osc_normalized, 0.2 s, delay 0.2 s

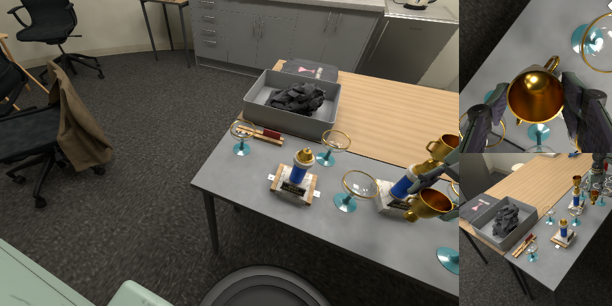R 609 -269 954, 0 0 -100, 76 65 0, 56. Base. Camera 227 34 1339, 61 29 -74, 43 -90 0

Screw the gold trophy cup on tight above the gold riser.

[0.146, 0.237, 0.111, -0.003, 0.002, 0.084, 0.23, 0.000, 0.000, 0.000]
